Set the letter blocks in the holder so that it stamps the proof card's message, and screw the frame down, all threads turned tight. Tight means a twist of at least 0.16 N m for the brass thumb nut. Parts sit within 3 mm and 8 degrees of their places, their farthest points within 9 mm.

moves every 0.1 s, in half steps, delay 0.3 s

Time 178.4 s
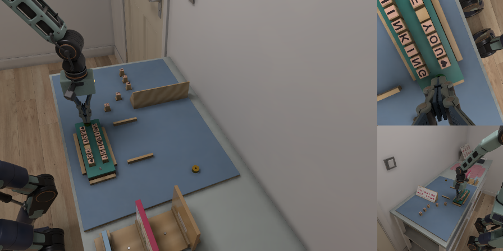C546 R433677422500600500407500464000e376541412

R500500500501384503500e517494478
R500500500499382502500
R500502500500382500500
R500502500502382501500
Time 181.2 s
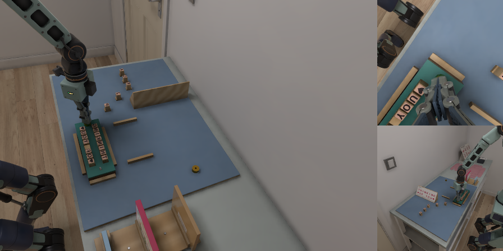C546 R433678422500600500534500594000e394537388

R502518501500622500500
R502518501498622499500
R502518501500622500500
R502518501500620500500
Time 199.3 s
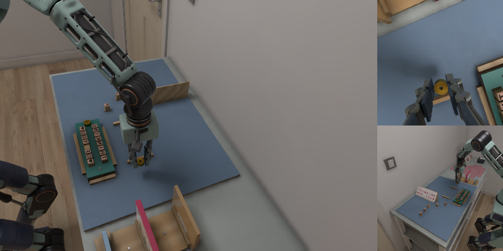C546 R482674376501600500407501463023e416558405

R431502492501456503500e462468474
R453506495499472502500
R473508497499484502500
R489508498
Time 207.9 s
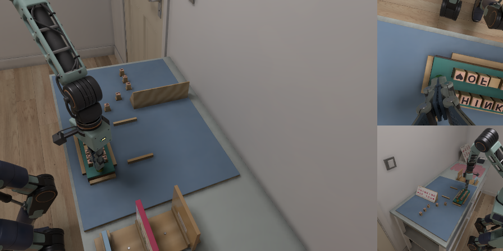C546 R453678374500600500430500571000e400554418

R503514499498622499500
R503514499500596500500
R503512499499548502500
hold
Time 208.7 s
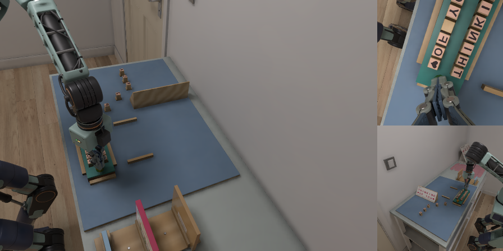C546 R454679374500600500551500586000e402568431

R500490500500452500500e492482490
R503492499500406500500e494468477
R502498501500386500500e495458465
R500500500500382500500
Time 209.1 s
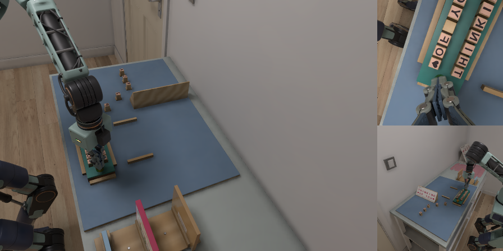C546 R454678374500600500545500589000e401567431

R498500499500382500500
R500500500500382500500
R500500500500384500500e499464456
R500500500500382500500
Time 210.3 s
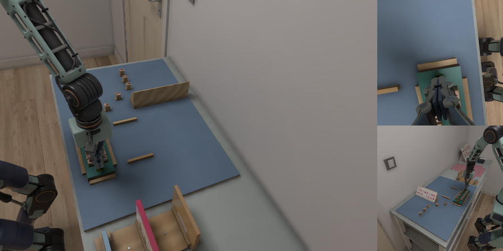C546 R454677374500600500418500442000e399544402

R500500500501384503500
R500500500500384500500
R498500499500382500500e498494470
R500502500502382501500
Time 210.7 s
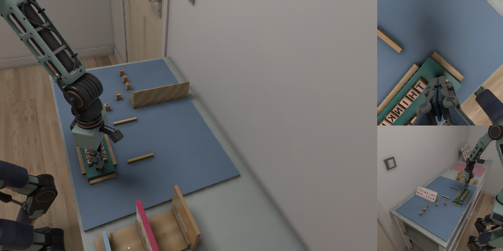C546 R454677374500600500494500400000e399541392

R500502500502384501500
R500500500500382500500
R499500502500382500500
R500500500502382501500
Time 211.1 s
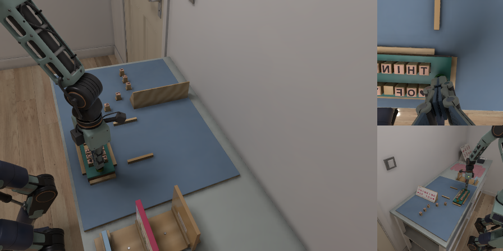C546 R454677374500600500574500433000e399539385

R501500498502382501500e501498477
R500500500500382500500
R499504502500382500500
R500508500502390501500
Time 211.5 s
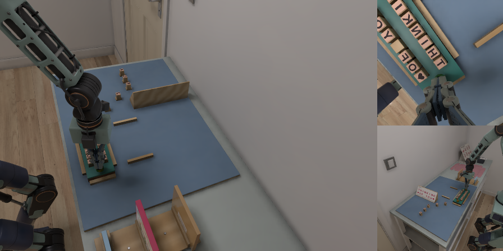C546 R454677374500600500599500516000e400538378

R500514500502432501500
R500520500500484500500
R498518499500546500500
R498520499500596500500
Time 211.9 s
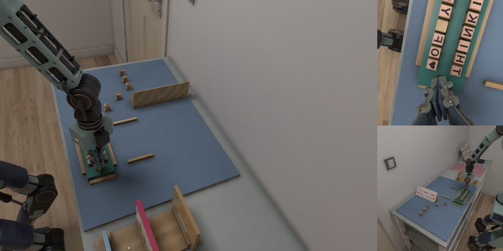C546 R454678374500600500555500583000e400538373

R497520501499618502500
R497520501499622502500e512510539
R497520501499620502500e511510541
R497520501499620502500e512512539
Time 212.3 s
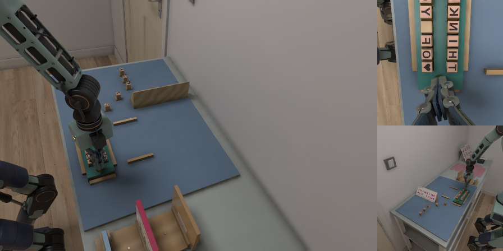C546 R454678374501600500585499553000e401538374

R497518501499622502500
R497518501499622502500
R499518502499620502500
R499518502500622500500
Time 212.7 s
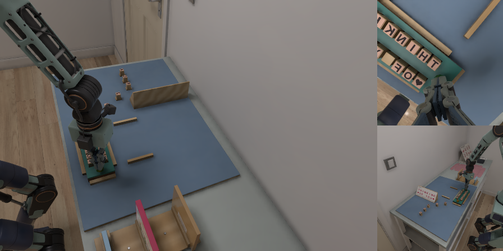C546 R454678374500600500594500467000e401539381

R499518502500624500500e509518547
R499518502499622502500
R499518502499620502500
R499518502500622500500
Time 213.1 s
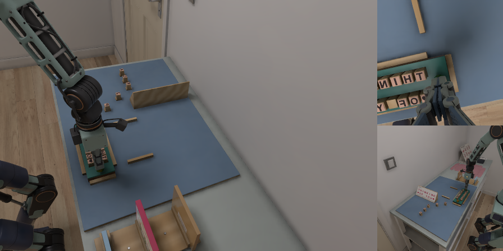C546 R454678374501600501533500406000e400540388

R499518502500622500500
R501518503499622502500
R501518503499622502500e509532559
R501518503498620499500e509534559
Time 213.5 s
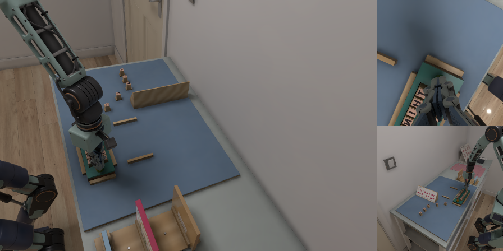C546 R454678374500600501447501415000e400543397

R501518503498620499500e508536556
R502518501500620500500e509540554
R502518501500622500500
R502516501497624501500
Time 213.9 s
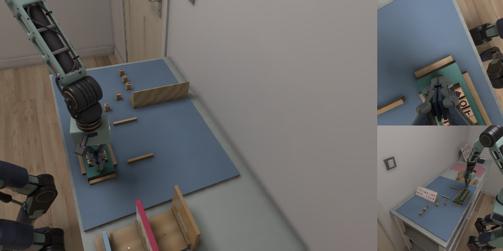C546 R454679374501600500401501488000e400548408

R502516501497622501500
R502516501498620499500
R502516501498620499500e508552549
R502516501500622500500e510556550
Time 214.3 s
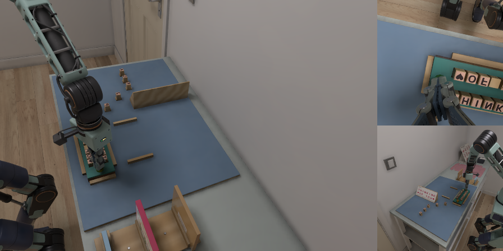C546 R454679374500600500429500571000e401555419

R502516501498622499500
R502516501498614499500
R502516501500572500500
hold
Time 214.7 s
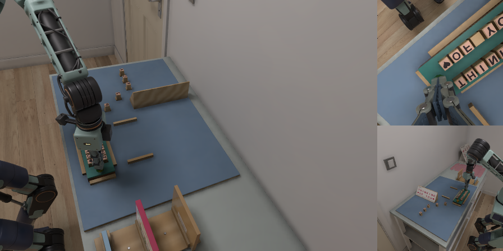C546 R454679374500600500511500599000e401564428

hold
hold
R500504500
R500492500499494502500
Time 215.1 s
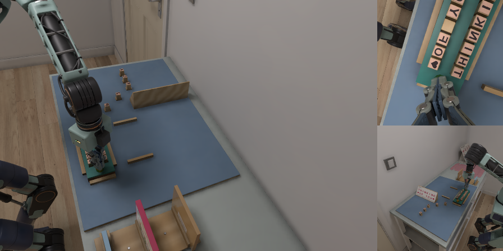C546 R454679374500600500551500586000e402569432

R500490500500452500500
R502492501500408500500e492466476
R503498499500386500500e494462469
R502498501500382500500
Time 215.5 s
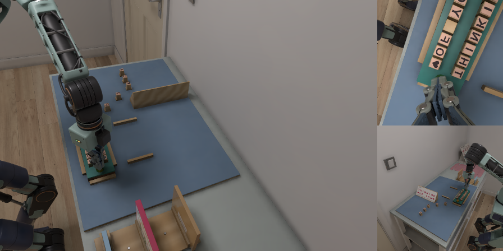C546 R454678374500600500545500589000e401569432

R500500500500382500500
R498500499500382500500e497460457
R500500500500380500500
R500500500500380500500
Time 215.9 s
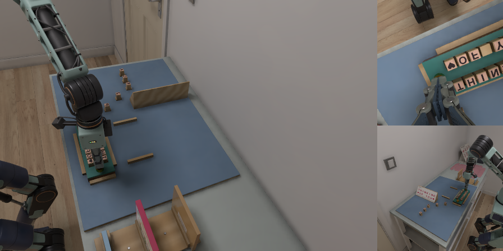C546 R454677374500600500463500593000e400560425

R500500500502382501500
R500500500502382501500e501472452
R500502500500382500500
R499502502500384500500
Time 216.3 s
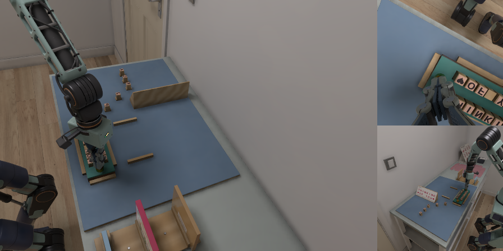C546 R454677374500600500404500528000e399551415

R500500500500382500500
R500500500500382500500
R500500500500382500500
R500500500502382501500e503488463
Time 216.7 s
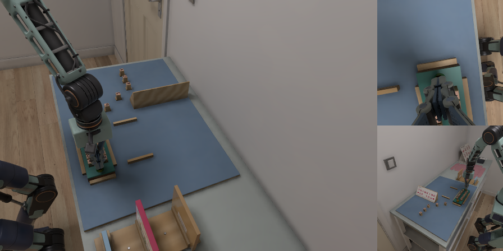C546 R454677374500600500418500442000e399545404

R500500500501382503500
R500500500500384500500
R500500500500384500500
R498502499500384500500
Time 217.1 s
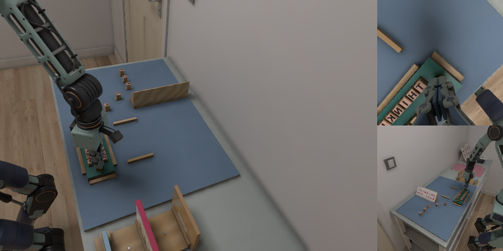C546 R454677374500600500495500400000e399541394

R502502501502382501500
R500500500502382501500
R500500500500382500500
R497500501500384500500e500496478
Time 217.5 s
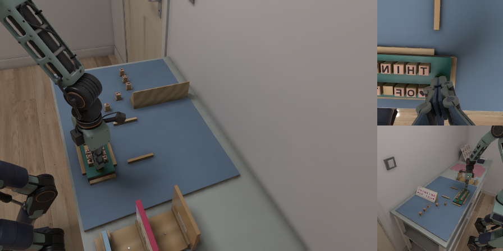C546 R454677374500600500574500433000e399539386

R500500500500382500500
R500502500500382500500
R500504500502382501500
R500506500502390501500
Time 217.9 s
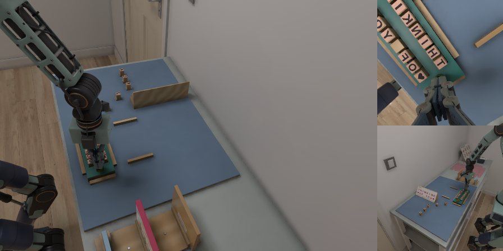C546 R454677374500600500599500516000e400538379

R500514500500432500500
R499520502500484500500
R499518502500546500500
R499520502500596500500e510510531
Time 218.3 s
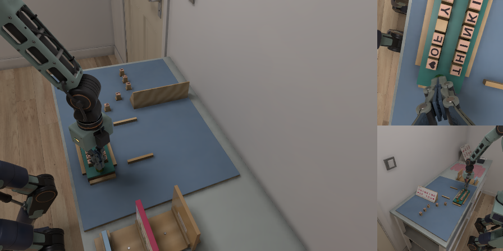C546 R454678374500600500555500583000e401538373

R499520502499616502500e510510538
R499520502499622502500e512512539
R499520502499620502500
R499520502499620502500
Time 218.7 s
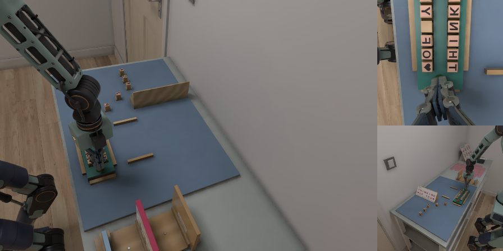C546 R454678374501600500585499553000e401538375

R499520502499622502500
R499518502499622502500
R499518502499622502500e510516546
R499518502500622500500e511518548
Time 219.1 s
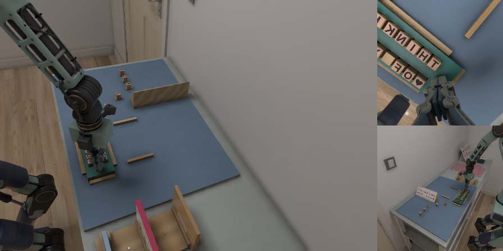C546 R454678374500600500595500468000e401539382

R499518502500620500500e510518546
R499518502499622502500e511520544
R499518502499622502500e510522546
R499518502500622500500e511524548
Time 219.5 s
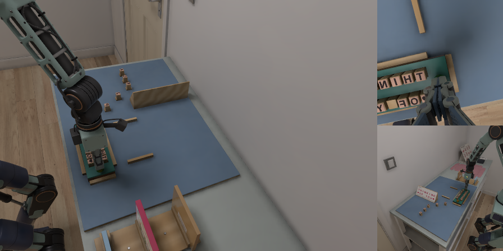C546 R454679374501600501533500406000e401541390

R499518502500620500500
R499518502499622502500
R500518500500622500500
R500518500498622499500
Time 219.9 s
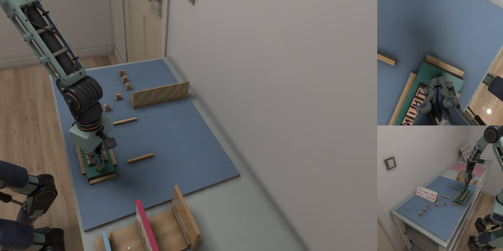C546 R454679374500600500447501415000e401544399

R502518501499620502500e509542559
R502518501499622502500e509546562
R500518500498622499500e507544558
R500516500498624499500e508546553
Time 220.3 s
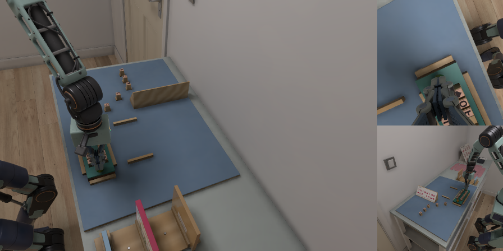C546 R454679374500600500401500488000e401548409

R502516501499622502500e510548550
R502516501499622502500e509550547
R502516501498622499500e506550545
R502516501498620499500e505550542
